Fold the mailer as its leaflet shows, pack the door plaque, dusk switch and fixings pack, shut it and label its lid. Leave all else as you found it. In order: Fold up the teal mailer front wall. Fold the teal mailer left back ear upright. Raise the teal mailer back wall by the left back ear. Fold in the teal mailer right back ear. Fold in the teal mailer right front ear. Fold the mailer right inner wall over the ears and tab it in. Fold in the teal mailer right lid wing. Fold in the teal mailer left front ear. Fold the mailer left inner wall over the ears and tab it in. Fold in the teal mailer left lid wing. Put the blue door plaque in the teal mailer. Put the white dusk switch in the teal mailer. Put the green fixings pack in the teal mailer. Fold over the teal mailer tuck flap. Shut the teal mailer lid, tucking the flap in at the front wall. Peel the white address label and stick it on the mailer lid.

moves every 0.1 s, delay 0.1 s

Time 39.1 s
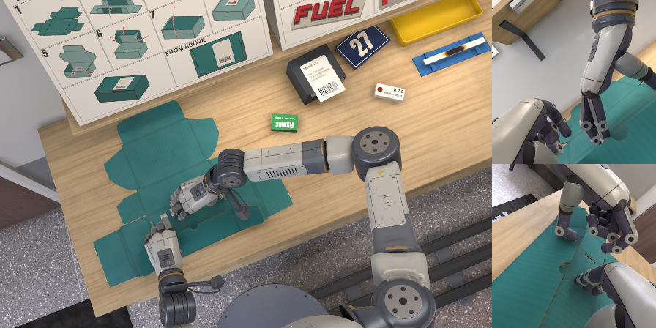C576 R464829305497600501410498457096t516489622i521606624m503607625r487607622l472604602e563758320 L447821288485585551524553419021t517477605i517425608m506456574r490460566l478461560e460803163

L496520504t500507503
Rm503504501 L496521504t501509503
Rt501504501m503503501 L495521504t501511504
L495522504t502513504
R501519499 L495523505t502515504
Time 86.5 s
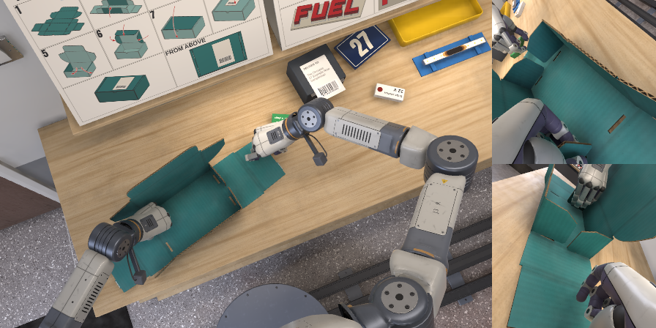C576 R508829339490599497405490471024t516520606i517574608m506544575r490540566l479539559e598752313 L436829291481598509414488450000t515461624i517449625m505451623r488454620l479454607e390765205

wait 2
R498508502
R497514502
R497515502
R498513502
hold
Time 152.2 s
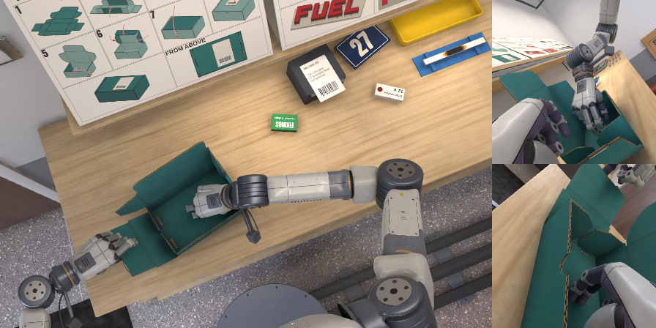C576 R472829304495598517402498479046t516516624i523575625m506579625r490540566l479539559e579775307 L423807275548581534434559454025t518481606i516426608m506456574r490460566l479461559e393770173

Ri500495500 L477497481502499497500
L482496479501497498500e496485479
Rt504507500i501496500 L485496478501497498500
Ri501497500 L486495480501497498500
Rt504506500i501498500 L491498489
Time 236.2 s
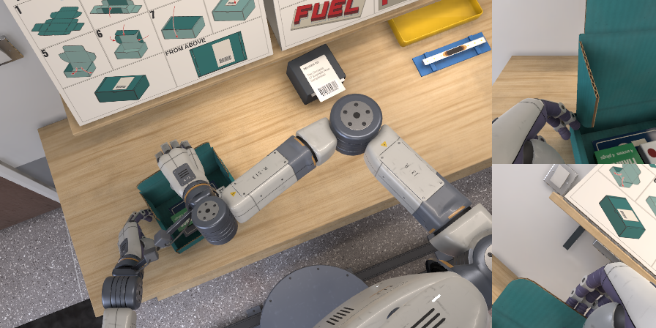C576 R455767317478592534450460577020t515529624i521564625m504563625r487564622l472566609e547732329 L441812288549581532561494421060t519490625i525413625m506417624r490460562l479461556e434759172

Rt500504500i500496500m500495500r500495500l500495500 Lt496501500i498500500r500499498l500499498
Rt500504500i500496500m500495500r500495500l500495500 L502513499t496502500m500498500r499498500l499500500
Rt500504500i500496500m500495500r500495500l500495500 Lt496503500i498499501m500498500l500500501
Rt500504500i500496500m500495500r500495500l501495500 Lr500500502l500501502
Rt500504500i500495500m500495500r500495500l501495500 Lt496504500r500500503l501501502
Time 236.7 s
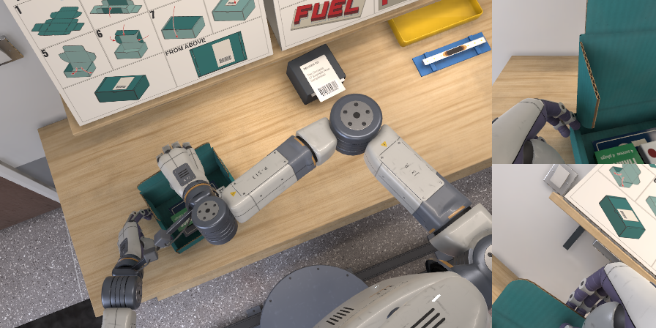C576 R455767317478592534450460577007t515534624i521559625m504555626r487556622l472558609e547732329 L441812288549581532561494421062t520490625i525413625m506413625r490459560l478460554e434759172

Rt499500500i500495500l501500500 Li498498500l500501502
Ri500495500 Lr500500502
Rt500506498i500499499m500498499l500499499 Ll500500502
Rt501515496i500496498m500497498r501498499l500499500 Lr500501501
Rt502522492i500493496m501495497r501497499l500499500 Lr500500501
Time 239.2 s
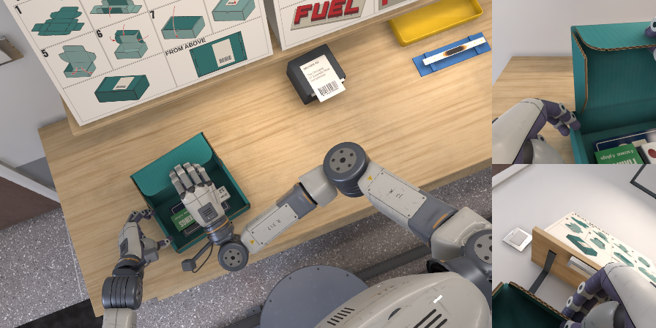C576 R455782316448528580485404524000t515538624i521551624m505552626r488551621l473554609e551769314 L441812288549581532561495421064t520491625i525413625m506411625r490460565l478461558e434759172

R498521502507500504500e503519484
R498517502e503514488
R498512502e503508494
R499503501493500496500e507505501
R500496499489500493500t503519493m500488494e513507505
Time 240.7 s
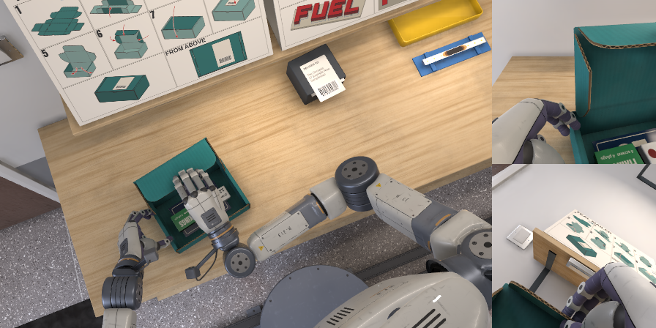C576 R458780312450537578480407530000t516538624i521552625m504552626r488551621l473554609e559780310 L441812288549581532561495421064t520491625i525413625m506411625r490460565l478461558e434759172

R502501496497500499500t500499500i500501500m500501500r500501500l500501500
R502501496497501498500t500497500i500503500m500503500r500503500l500504500
R503501495497501498500t500496499i500505500m500505499r500504500l500506500
R503500495497500498500t500483499i500518500m500522500r500520500l499512501
R503500495t500485500i500518500m500521500r500517500l499517501
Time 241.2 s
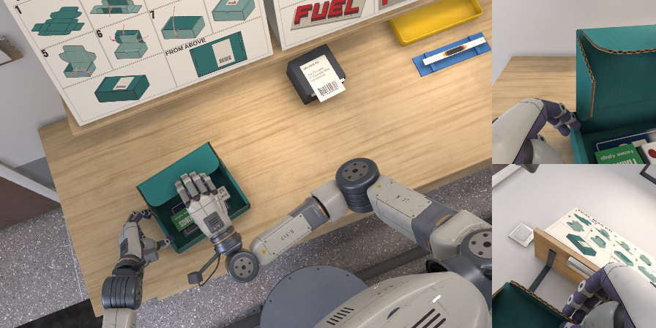C576 R460779309451540577478409534005t516535624i521555625m504555626r487554622l473557609e560781309 L441812288549581532561495421064t520491625i525413625m506411625r490460565l478461558e434759172

R503499495497500499500i500522499m501516499r500512499
R505498491496500498500i500508500m501503499r500506500l500509500
R508495486494500496500i500501500
R510494483494500495500i500496501m500498500e499502496
R509494484494500496500r500501500e498501496
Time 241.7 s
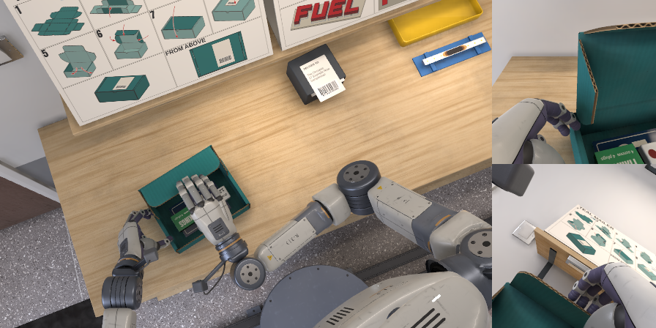C576 R463778304452547574475412539040t515520624i521576625m504574625r487573622l473575610e561783308 L441812288549581532561495421064t520491625i525414625m506411625r490460565l478461558e434759172

R505497491
hold
hold
hold
R493478510493498494500e493489509 L501507498498500500500
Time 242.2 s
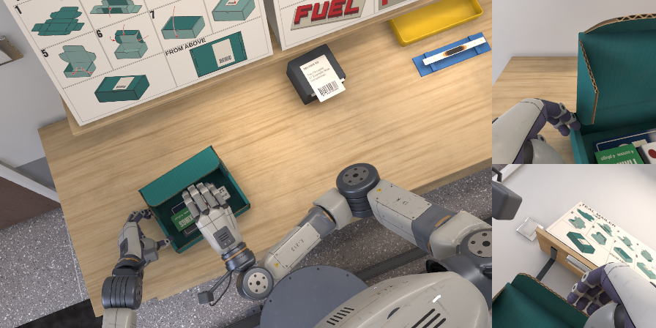C576 R466776299454552572472415544038t515520624i521574625m504574625r487574622l473575610e560783307 L441812288549581532561495421064t520491625i525414625m506411625r490460565l478461558e434759172

R487457519486495488500e485469524 L499500496
R483454531480491484500e485454537 L497493496499500500500
R482471536478489482500e493459533 L495487496501502501500
R481491534478490483500e498475520 L492485493504509505500t499502500r500500501l500500501
R479507529479491484500e497484510 L489488488506517509500
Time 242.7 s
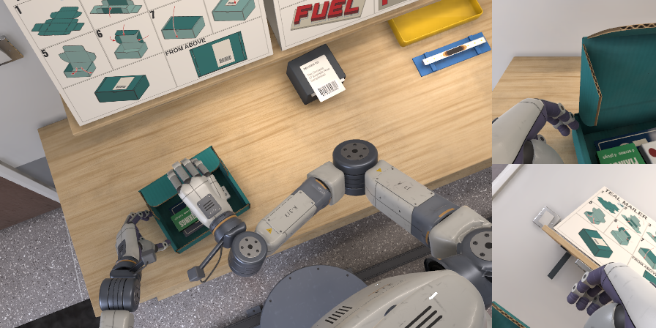C576 R460763309461576552451435558038t515520624i521574625m504573625r487574622l473575610e555769318 L440810287549581532561495421068t515494625i524411625m506411625r490460565l478461558e434755170

R481513522483493487500e497486508 L484491484508521511500r500500501
R489509512491496493500e499490506 L482492484508522511500
L483492484508523512500e505501490
R500502501 L484490483509525513500e508511492
L483489480511528514500
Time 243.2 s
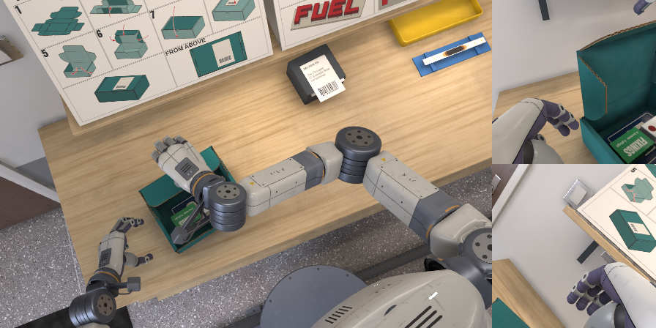C576 R454766317472591529435459565038t515520624i521574625m504573625r487574622l473575610e554763321 L432804280543586526530514406069t515496625i523411625m506411625r490460566l478461559e432747166

L480488479511530515500i500499500
L480490479511530515500
L479490480511530516500
R500501500 L480490479510530516500
L480489479510530516500
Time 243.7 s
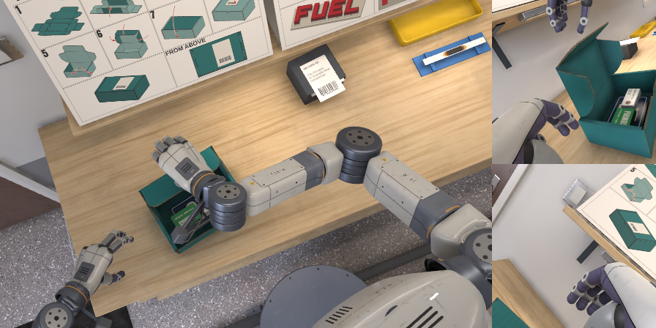C576 R454766318471591529436459565038t515520624i521574625m504573625r487574622l473575610e554763321 L422799269532592524476532408070t515496625i523411625m506411625r490460566l478461559e435753165

L481490479510529515500
L486493486507521511500
L494498494
hold
hold
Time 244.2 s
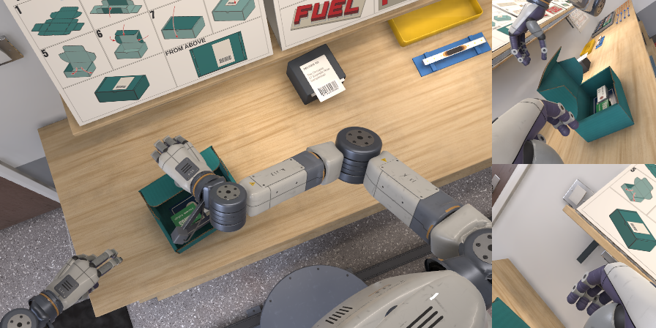C576 R454766318471591529436459565038t515520624i521574625m504573625r487574622l473575610e554763321 L414795262523594526437535430070t515496625i523410625m506411625r490460566l478461559e433755170

L500500500
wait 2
R501500499
R502499498 L499500500
hold
R501500500
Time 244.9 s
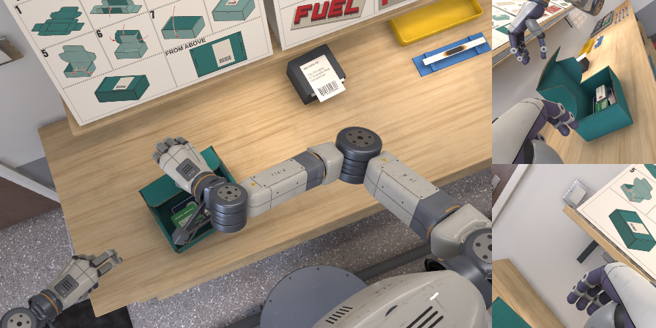C576 R455766317471591529436459565038t515520624i521574625m504573625r487574622l473575610e554763321 L414795262523594526437534430070t515496625i523410625m506411625r490460566l478461559e433755170

hold
hold
R500505500
R500510499
R501513499
R502512499499499500500
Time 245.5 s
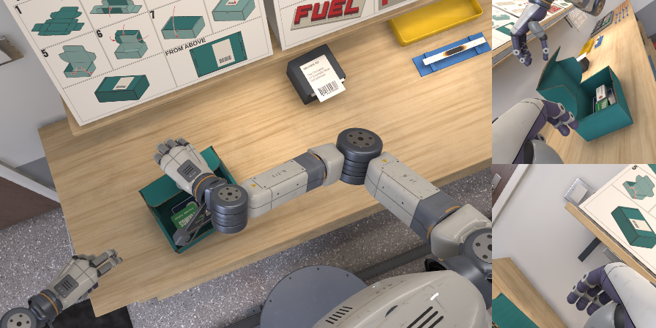C576 R455768317471591529436459565038t515520624i521574625m504573625r487574622l473575610e555764321 L414795262523594526437534430070t515496625i523410625m506411625r490460566l478461559e433755170

R504512494497499498500
R507511488495500495500
R509511483494500494500t499499500
R510511483494500494500e498503496
R509513485494500494500e499498501
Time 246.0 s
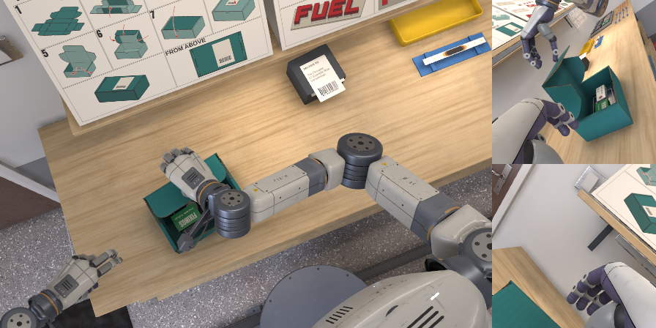C576 R458774312477595523433467567037t515521624i521574625m504573625r487574622l473575610e556767319 L414795262523594526437534430070t515496625i523410625m506411625r490460566l478461559e433755170

R508515487494500494500e499494504
R508517488494500494500e500498502
R507518489495500494500t500497501
R506520490495500494500
R504521492495500494500t501497501
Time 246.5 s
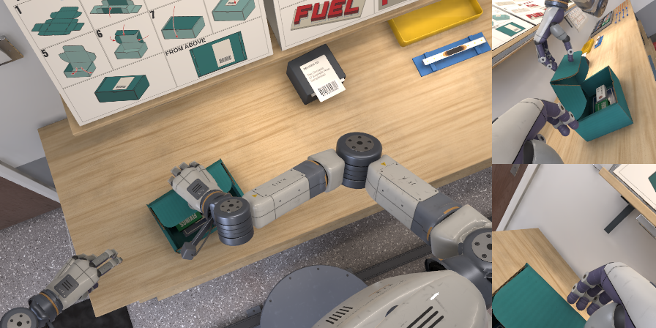C576 R463782305487598514430481569038t515521624i521574625m504573625r487574622l473575610e555767320 L414795262523594526437534430070t515496625i523410625m506411625r490460566l478461559e433755170

R504522493i500499500
R505523493499500500500
R506523492503500504500
R506523492507500507500
R507523491510500510500t500501500 L500501500
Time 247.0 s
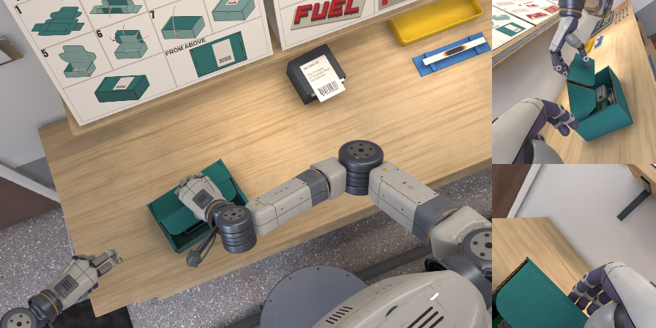C576 R465792301488599512430483570040t515518625i521573625m504573625r487574622l473575610e558772317 L414795261523594526437534430070t515496625i523410625m506411625r490460566l478461559e433755170

R506522491512500511500i500499500e516513499
R504515495508500508500t500503499
R501507499504500504500
Rt500504499
Rt500505500i500498500r500494500l500495500
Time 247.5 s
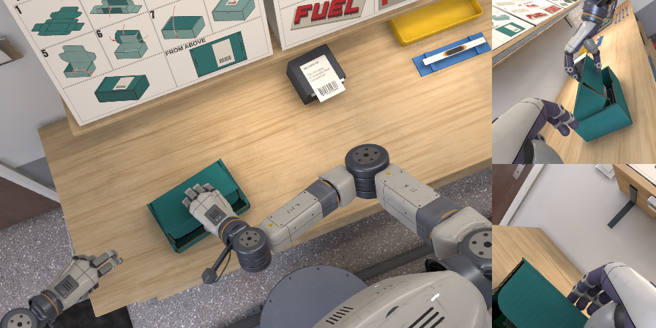C576 R467799298476594524433466566041t515517624i521574625m504573625r487574622l473575610e564777316 L414795261523594526437534430070t515496625i523410625m506411625r490460566l478461559e433755170

Rt500509499i500496500m500498500
Ri500496499
hold
R499502502501500501500i500495499
R501506499505500503500
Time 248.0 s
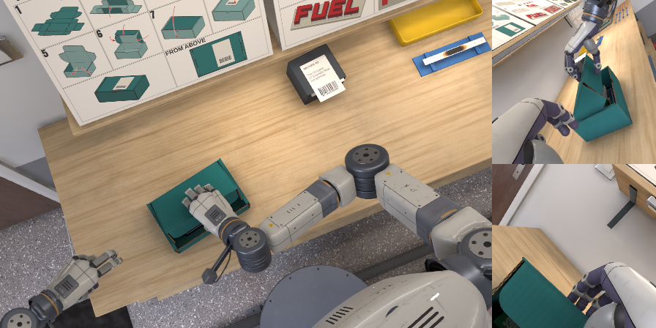C576 R467799298476594525433466566038t515519624i521573625m504572625r487568622l473571610e564777316 L414795261523594526437534430070t515496625i523410625m506411625r490460566l478461559e433755170

R503511496509500506500
R504515494512500508500
R504516494513500508500
R503517495513500508500
R503516496512500508500
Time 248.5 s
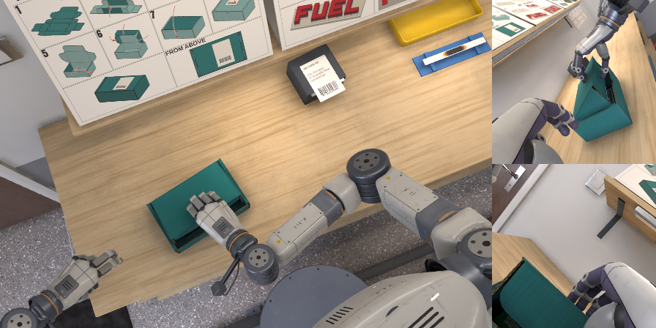C576 R468804296466585540438448559037t515520624i521573625m504572625r487568622l473571610e566781314 L414795261523594526437534430070t515496625i523410625m506411625r490460566l478461559e433755170

R502512498508500505500e502503497
hold
R499501501501500501500
hold
hold
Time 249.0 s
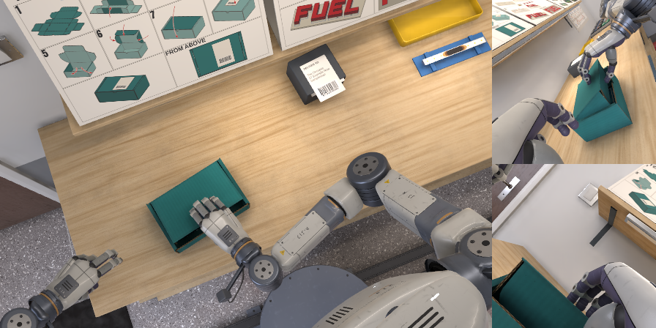C576 R469807295461579548442439554038t515520624i521573625m504572625r487568622l473571610e567782312 L414795261523594526437534430070t515496625i523410625m506411625r490460566l478461559e433755170

R502501501499500500500t501503500i500498500
R504502499498500500500t500501500i500499500
R506503498498500500500t500498500i500502500m500502500r500502500l500502500
R507502498498500501500t499496500i500503500m500504500r500504500l500505500
R507501498497500501500t499492500i500508500m500510500r500510500l500514500
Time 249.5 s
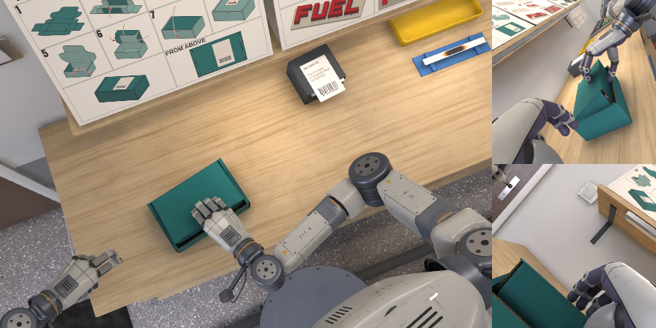C576 R471808294460580546442440555043t516517625i521576626m504574626r487570622l473571610e568783313 L414795261523594526437534430070t515496625i523410625m506411625r490460566l478461559e433755170

R507502498497500501500t498491500i500510500m500512500r500518499
R506502498497500501500t499492499i499509499m500508499r500513499
R506503497t499496500i499504500m500502500r500506500l500504499
R505505496t500500499i500499500m500499500
R504510495t500502500
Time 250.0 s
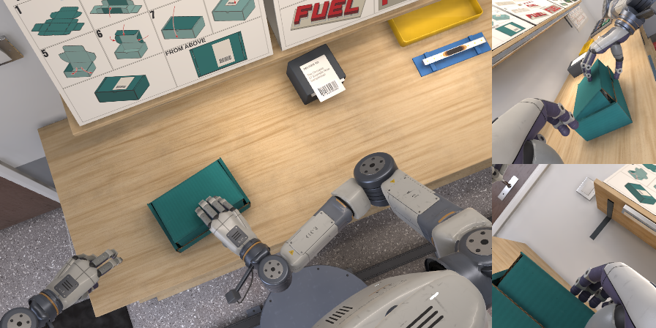C576 R474809293459581543443441557064t515507624i521588625m504586625r487585622l473586609e572784313 L414795262523594526437534430070t515496625i523410625m506411625r490460566l478461559e433755170

R504513494m500497500
R503513494i500496500e502503497
R502511495499499500500e501502499
R501508497i500496500m500497499e501501499
R501506499m500497499e501502499
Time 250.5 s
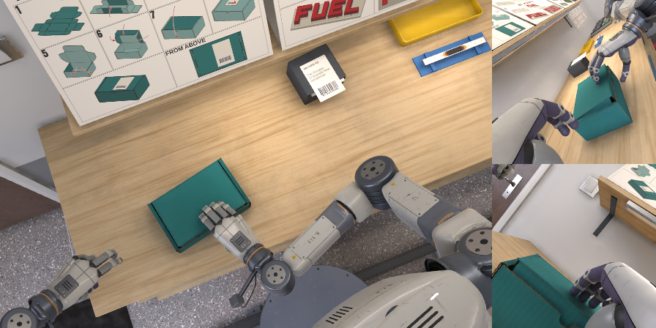C576 R475814291459581542443441557061t515510624i521586625m504586626r487585622l473587609e573786311 L414795261523594526437534430070t515496625i523410625m506411625r490460566l478461559e433755170

R501506499m500497499e501502498
R501506499m500497500e501502498
R501506499e501501498
R501504499
hold
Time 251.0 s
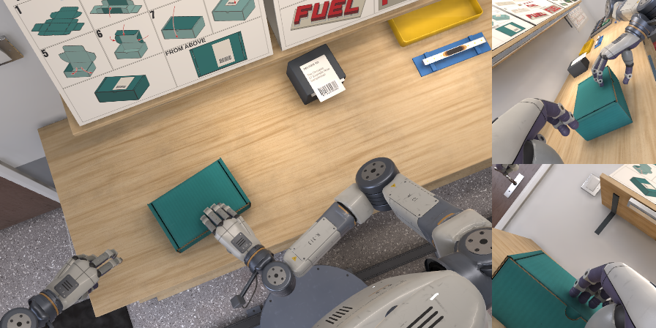C576 R476817290459581542443441557059t515509624i521584625m504584625r487585622l473587609e573787311 L414795261523594526437534430070t515496625i523410625m506411625r490460566l478461559e433755170

Ri499500500
R500501500
hold
R500495500t500513500i500488500m500499500r500488500l500487500
R500483500i501488500m500499500
R500467507501501501500t500512500i501488500m500501500r500488500l500488500e496491510
R501455518502502502500t500502500i500499500m500497500r500497500l500499500e497485517
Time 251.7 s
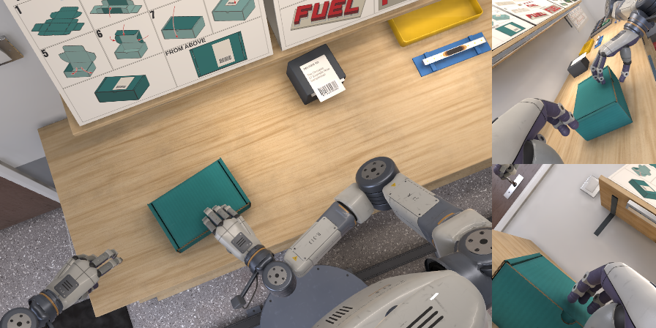C576 R476813290459581542443441557043t515520624i521574625m504583625r487574622l473575609e573787311 L414795261523594526437534430070t515496625i523410625m506411625r490460566l478461559e433755170

R505451530503503502500t501512497i500494498m500492499r500499500l499500500e503482523
R513455538504504502500t500502500i500498500m500490500r500498500l500499500e513482526
R523467542504504503500m500489500e525483527
R533480544505504504500t501508499i500495500m500499500e538485527
R540494544505505504500t500499501i500500501m500497500l500499500e548488523
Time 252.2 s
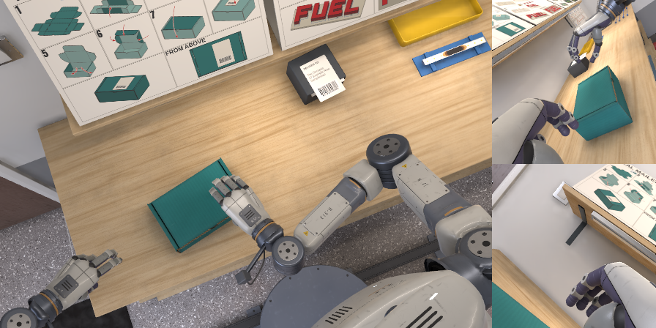C576 R482792307458577549449436557030t515525624i521569625m504572625r487570622l473573609e578779322 L414795261523594526437534430070t515496625i523410625m506411625r490460566l478461559e433755170

R544505543505505503500t501508498i500495499m500498499e554490518
R546513540504505503500t499494501i500503500m500496500e556491512
R547517538504504503500i500502500e556490508
R547519536505504503500e555488505
R547520535505504503500e552487501
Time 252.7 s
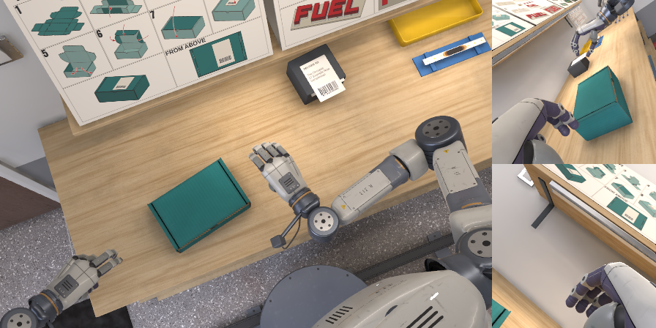C576 R505796328458570558457428555028t515526624i521569625m504570625r487570622l473572609e604773330 L414795261523594526437534430070t515496625i523410625m506411625r490460566l478461559e433755170

R547520536504505504500e549486498
R547518537504505504500e545485497
R547517537505505503500e541484496
R547515538505505503500e538483495
R547514538505505503500e534483494
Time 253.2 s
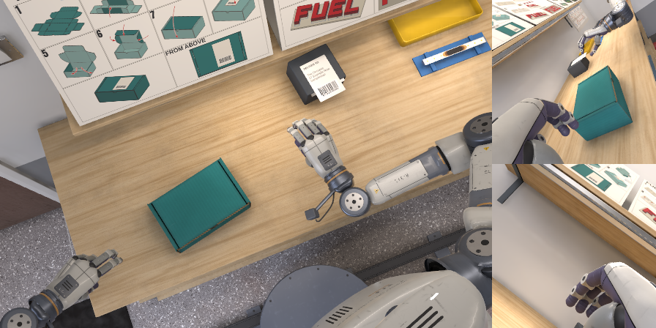C576 R529805347459562566466422552029t515525624i521569625m504570625r487570622l473572609e628766330 L414795261523594526437534430070t515496625i523410625m506411625r490460566l478461559e433755170

R547514538505505504500e530484493
R548515538505505504500e526486493
R547516537505505503500e521489493
R538514528504504502500e514493495
R520507514
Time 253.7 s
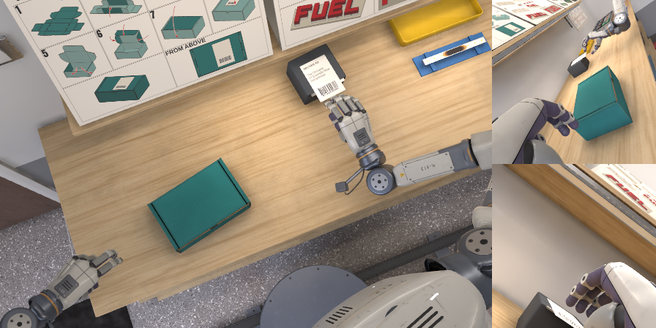C576 R552812366461554575475416547029t515525624i521569625m504570625r487570622l473572609e643758327 L414795261523594526437534430070t515496625i523410625m506411625r490460566l478461559e433755170

R505502504
hold
hold
R497500506
R494501512
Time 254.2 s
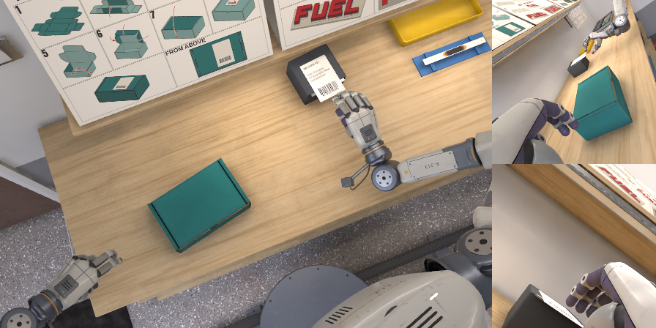C576 R555813368461553576476415547029t515525624i521569625m504570625r487570622l473572609e644757326 L414795261523594526437534430070t515496625i523410625m506411625r490460566l478461559e433755170

R492501515
R492501515
R493501514500499500500
R493501513
R496501509
